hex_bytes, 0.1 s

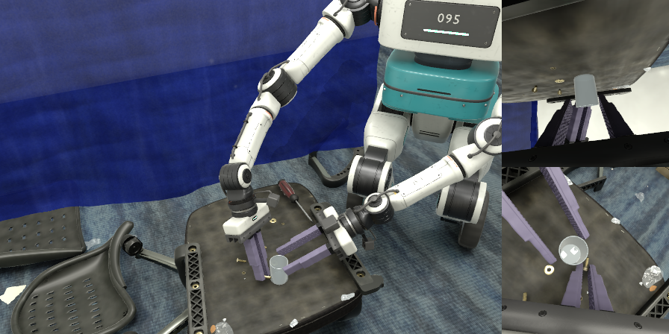R -12 891 780, 21 92 -34, -56 -17 -81, 11. L 48 862 794, -87 45 -19, 21 0 -98, 52. Camera 1220, -3 59 81, 100 4 0

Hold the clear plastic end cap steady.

8127EC804800800800FF680080080080080080097B
